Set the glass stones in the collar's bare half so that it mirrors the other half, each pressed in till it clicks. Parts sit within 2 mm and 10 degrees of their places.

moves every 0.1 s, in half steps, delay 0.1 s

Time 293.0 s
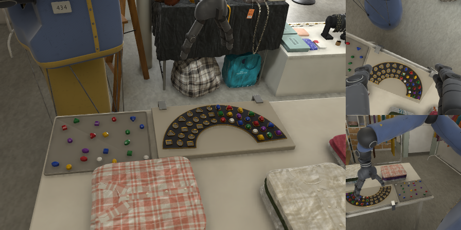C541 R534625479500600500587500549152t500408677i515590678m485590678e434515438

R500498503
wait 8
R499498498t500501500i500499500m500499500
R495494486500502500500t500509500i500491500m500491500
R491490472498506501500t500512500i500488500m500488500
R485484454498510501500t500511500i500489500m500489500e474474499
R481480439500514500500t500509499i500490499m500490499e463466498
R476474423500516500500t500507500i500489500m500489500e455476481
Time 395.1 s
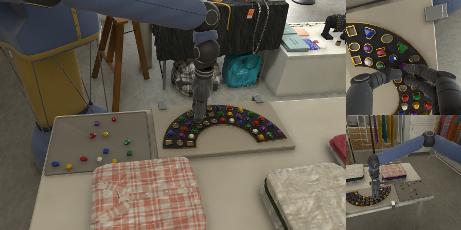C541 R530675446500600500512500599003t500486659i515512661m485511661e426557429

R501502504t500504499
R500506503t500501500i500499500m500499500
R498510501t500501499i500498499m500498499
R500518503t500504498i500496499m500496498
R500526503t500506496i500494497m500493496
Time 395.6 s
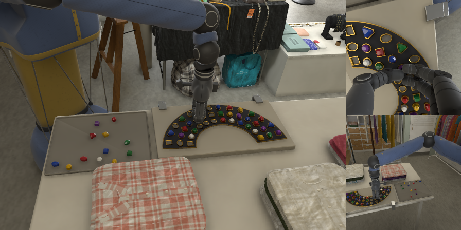C541 R530676446500600500512500599000t500491657i515506658m485507660e426559429

R500532503
R500536503t500505499i500496500
R498536501
R498532501
R498516501
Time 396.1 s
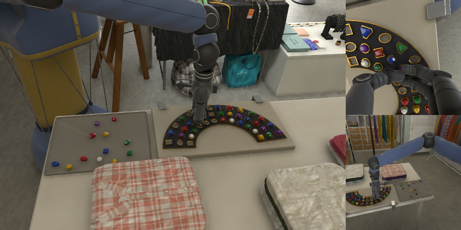C541 R530678446500600500513500599000t500492653i515504655m485504657e427560430

R498498501e497496500
R498482501e496486501
R498466501
R495458504t500505498i500495499m500495498
R491464504
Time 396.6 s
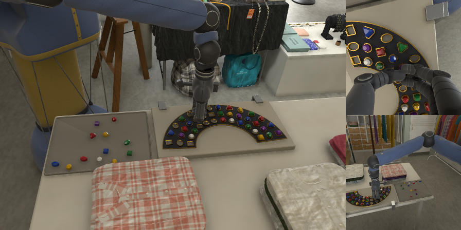C541 R530673446500600500512500599000t500493656i515504658m485504659e425555430

R492480503i500496498m500496498
Rt500503499i500498499m500497498
R498498501m500498498
hold
Rt500501500i500499500m500499499
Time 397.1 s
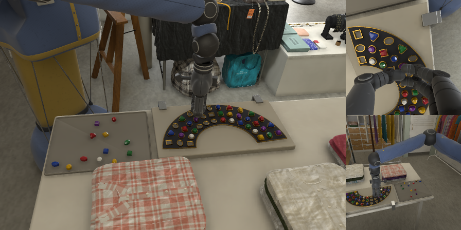C541 R528670446500600500512500599000t500493657i515504659m485505659e424554429

Rt500499501i500501501m500501500
hold
R500496503t500499501
R487490502500494500500t500497501i500504500m500503500
R471484502500486500500t500491501i500510500m500509500
R450484500500476500500t500487502i500514500m500513500
R434490502500468500500t500489500m500512500
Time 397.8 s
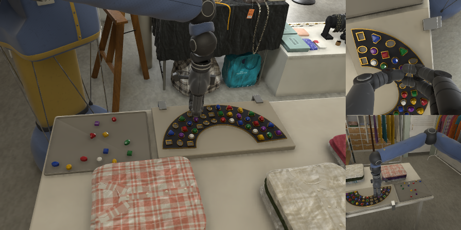C541 R524668446500600500506500600001t500487658i515510659m485510660e419551426

R416496501500464500500i500507501
R404498503501462502500e430476458
R398498502501464502500t500499500e427474460
R398496502501464502500i500501500
R396498501501464502500
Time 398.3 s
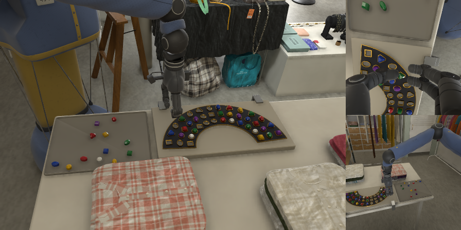C541 R501668446501600500473500596019t500478658i515519660m485520660e400544415

R396498501501464502500
R396498501501464502500
R398498502501464502500e424484472
R397498500500462503500
R396498501500462503500
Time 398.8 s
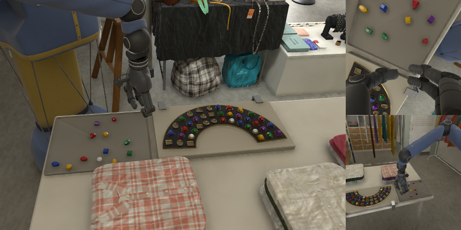C541 R474668445501600500443501582020t500478659i515520660m485520660e379539406

R398502502501464502500
R400508501501464502500
R408518502501464502500e429504479
R418526502501464502500e442508484
R438532502500464503500
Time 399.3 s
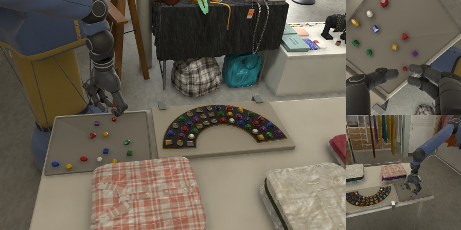C541 R448671445501600500419501559020t500478659i515520660m485520660e359538400

R457536503500464503500
R477532503501470502500
R491522502500478500500
hold
hold
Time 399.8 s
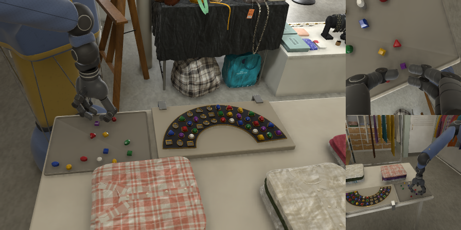C541 R440679445500600500407500536020t500478659i515520660m485520660e356542398

R500498503500500500500
hold
R500500503
R501510504
R501522504
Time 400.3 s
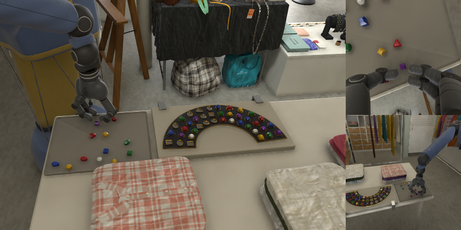C541 R440679445500600501407500536020t500478659i515520660m485520660e357543398

R501522502
R501512502
R500504503
hold
hold
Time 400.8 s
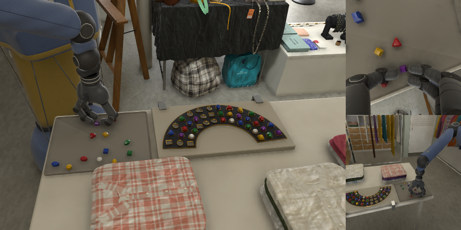C541 R440684445500600501407500536020t500478659i515520660m485520660e358546397

hold
Rt500505500i500495500m500495500
hold
Rt500505500i500495500
Rt500504500i500495500m500495500
Rt500503500i500495500m500495500
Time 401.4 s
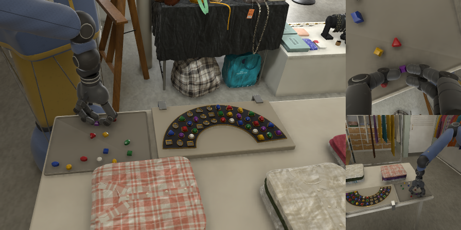C541 R440684445500600501407500536010t500483659i515515660m485516660e358546397

Rt500503500i500495500
Rt500498499i500500499m500495500
Rt500498499i500500499m500495500
hold
Rt500503499i500497499m500501499
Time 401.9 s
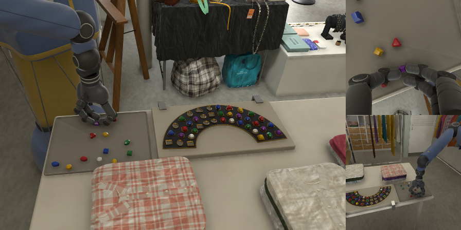C541 R440684445500600501407500536007t500482658i515514660m485509660e358546397

Rt500505499i500496499m500501499
Rt500503500i500498500m500499500
Rt500501499i500498499m500499500
Rt500503498i500497498m500497500
R500496503
R500488503i500496498
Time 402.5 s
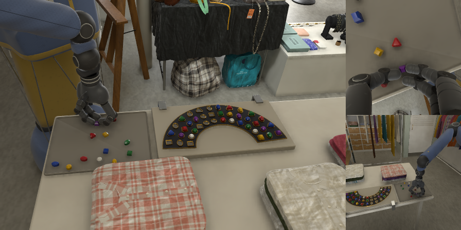C541 R440684445500600501407500536005t500483659i515514660m485507659e358545397

R503476500e494484505
R510462497500498500500m500499500
R527452492500496500500
R546448485498494501500
R566452478498494501500
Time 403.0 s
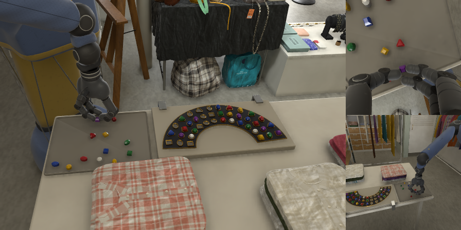C541 R444676443500600501406500534004t500484658i515514660m485506659e359539400

R584460469500494500500e547482519
R593472464500494500500e557488519
R598482463500494500500e566498520
R601492464499496498500e570508520
R599496462499496498500e570512520
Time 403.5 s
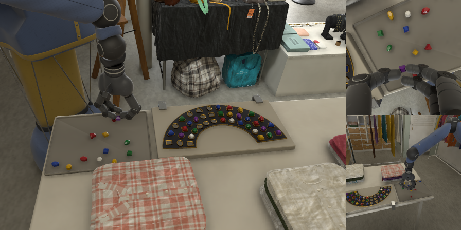C541 R467668435499600501404499529004t500484658i515514660m485505659e375537406

R598496463499494498500e573512523
R598498463499494498500e574516524
R596500465499494498500e576518528
R590504467499494498500
R578510471498494497500
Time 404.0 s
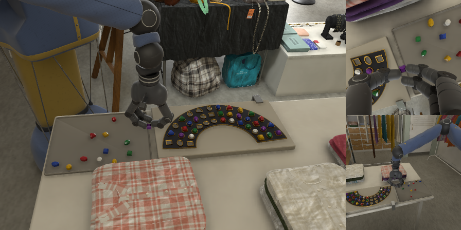C541 R492668425499600501403499524004t500484658i515514660m485505659e394540413

R559520478496496498500
R539522485496496498500
R521520494499496498500
R508514501
hold
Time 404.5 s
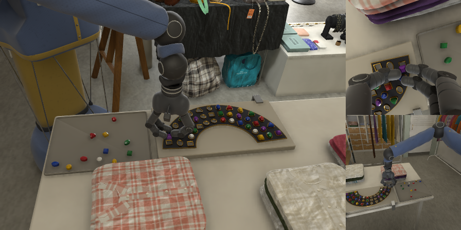C541 R504674420499600501402499520004t500484658i515514660m485505659e403545416

R500498503
hold
hold
R498506501
R497514500
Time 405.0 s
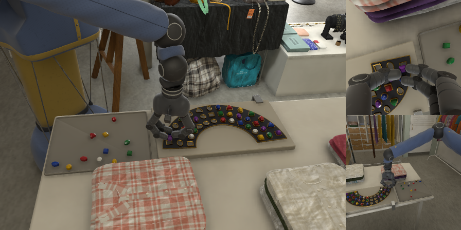C541 R504674420500600501402500520004t500484658i515514660m485505659e403545416

R498516501500502500500
R500512503
R500508503
R500506503
hold
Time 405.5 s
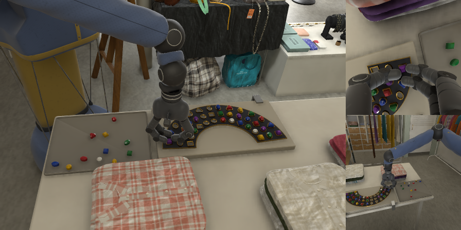C541 R504678420500600501402500521004t500484658i515514660m485505659e403547415

hold
R500496503t500502499i500497499
R500492503t500501500i500499500
R497484502t500499500i500501500m500501500
R497476502t500498500i500502500m500503500
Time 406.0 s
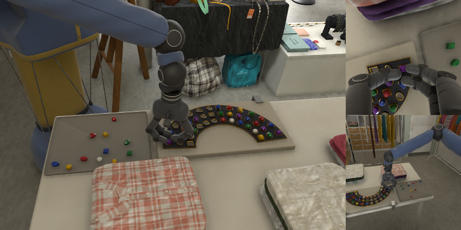C541 R504678420500600501402500521004t500484659i515514661m485505659e403547415

R498480501t500496500i500504500m500504500
R500490503t500498500i500502500m500509501
Rm500508501
Rt500501500m500507501
Rt500506500i500495499m500496500
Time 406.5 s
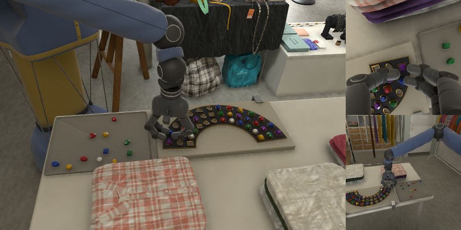C541 R504675420500600501402500521012t500481659i515517661m485514660e402545415

R501498502t500506500i500494499m500495500
R501500502t500506500
R501502502t500504500i500495500m500495500
Rt500504500i500495500
R500500503t500504500
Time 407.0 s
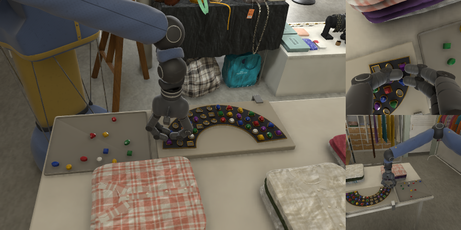C541 R504675420500600501402500521000t500488659i515510660m485509660e402546415

R500502503t500500499i500499500m500499500
R500506503t500503498i500498499m500497499
R501510502t500505496i500495497m500494497
R500518503t500508496i500494497m500493496
R500524503
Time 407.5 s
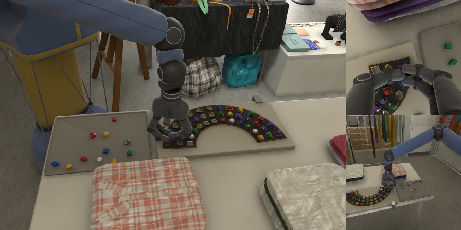C541 R504677419500600500402500521000t500493656i515505657m485505659e403547415

R500530503e513520500
R500536503
R498538504t500504500
R497534502
R497516502
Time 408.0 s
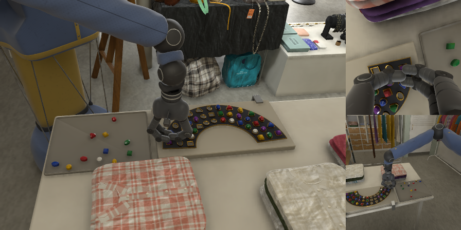C541 R504678419501600499402501521000t500494653i515506655m485504657e404547416

R497498502
R497482502
R497468502t500504499
R494458502i500496499
R491460502t500505498
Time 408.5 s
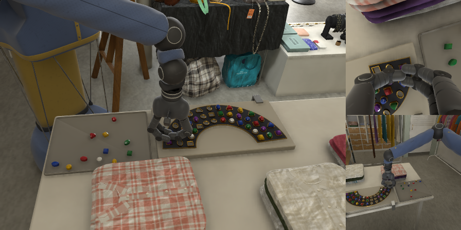C541 R504674419500600501402500521000t500494656i515505658m485504659e402544416

R493478500i500496498
hold
R501500502t500504498i500496499m500496498
hold
Rt500501500i500499500m500498499
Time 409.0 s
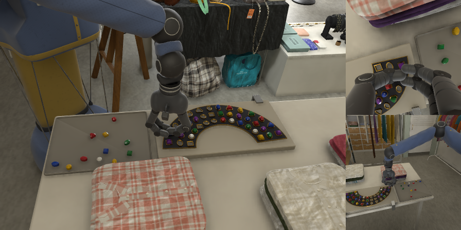C541 R503670419500600501402500521000t500494656i515505658m485505659e401542416

Rt500498501i500501501m500501500
R490492500t500497501i500502501m500502500
R478486494500498500500t500492501i500508501m500508500
R461484485500496500500t500488502i500513501m500513501
R442488476500494500500t500488501i500513501m500513501e451486479
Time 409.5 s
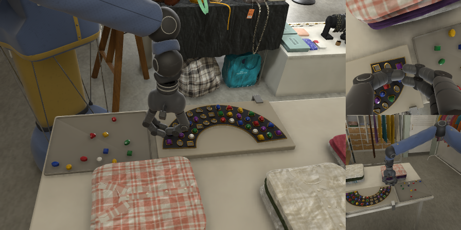C541 R499668417500600501402500519002t500487658i515511660m485511659e396541414

R427492470500494500500
R413494465500496500500t500496500
R407502463500496500500e413516455
R405506461500494500500e411530452
R412516464500494503500
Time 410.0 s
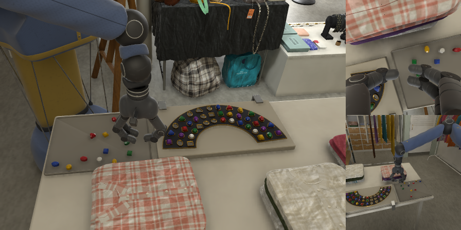C541 R477669408501600500401501514019t500479659i515520661m485520660e375541404

R420524468500494503500
R437532477500494500500
R455536484500494500500e463534478
R474532492e480542480
R489524498498496501500e492542483
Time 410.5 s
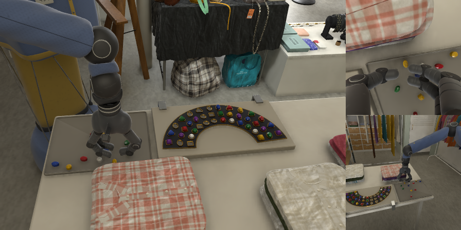C541 R462677401500600501400500509019t500479659i515520661m485520660e362547398

R498512501e500530490
R500504503
R498498501
hold
hold
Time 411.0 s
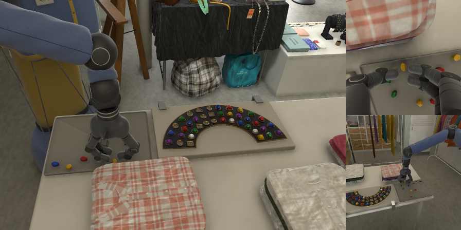C541 R461679401500600500400500508019t500479659i515520661m485520660e361550396

hold
R501510504
R501520504
R500520503
R500512503
hold
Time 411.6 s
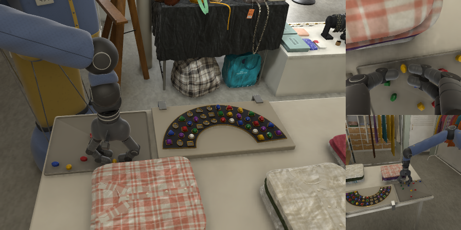C541 R461683401500600500400500508019t500479659i515520661m485520660e362553396

hold
hold
Rt500507500i500494500m500495500
hold
Rm500495500
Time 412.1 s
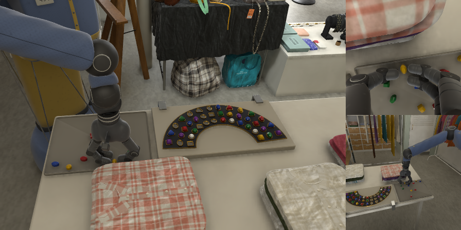C541 R461683401500600500400500508011t500483659i515516661m485517660e362553396

Rt500504500i500494500m500494500
Rt500503500i500494500m500495500
Rt500498499i500499499m500494499
Rt500498499m500494499
Rt500502498i500497498m500499499
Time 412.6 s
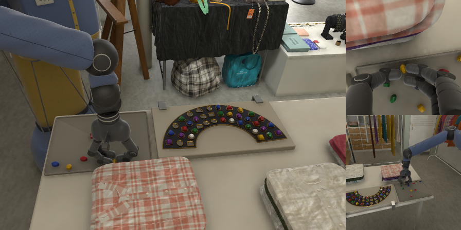C541 R461683401500600500400500508005t500484659i515513661m485509660e362553396

Rt500505498i500496498m500500499
hold
R500494503i500495498
R500486503
R504474505t500503498
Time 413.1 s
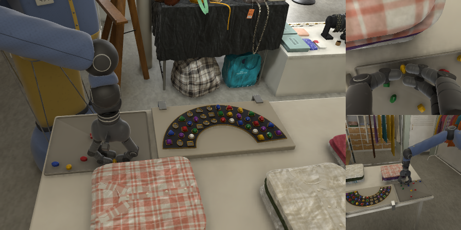C541 R461683401500600500400500508004t500485659i515514661m485509659e362552396

R510460510500502500500
R523452523
R541446537
R559450551500502500500e555476523
R571460564e572480528
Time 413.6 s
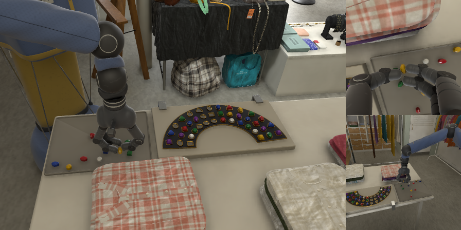C541 R469671408500600500400500510004t500485659i515514661m485509659e367547399

R579474571e583490530
R583484573500502500500
R583492573
R582496576500502500500
R581498574
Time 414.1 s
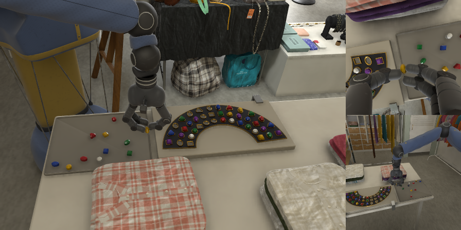C541 R490668426500600500401500511004t500485659i515514661m485509659e389545408

R584498574e585508543
R584498574500502500500e583506547
R581496574
R578500569499502498500
R572504566
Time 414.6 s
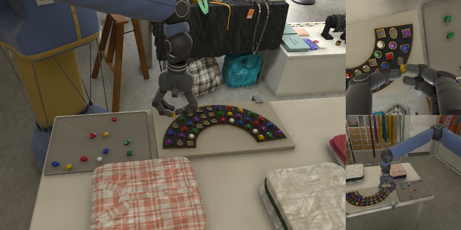C541 R512668445499600500401499513004t500485659i515514661m485509659e411547421

R562510556
R548518544502502499500
R533522530
R515520516499502498500
R506512508
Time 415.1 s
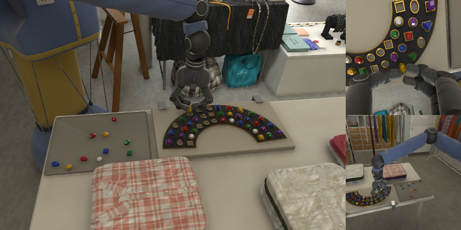C541 R523673455499600501401499514004t500485659i515514661m485509659e423552428

R501504504
hold
R500498503
hold
R500504503
R498512504500502500500
R498516507
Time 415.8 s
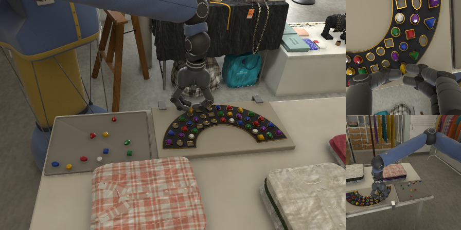C541 R523675455500600500401500514004t500485659i515514661m485509659e423554428

R499514506500502500500
R500508503
R500506503
hold
R500500503
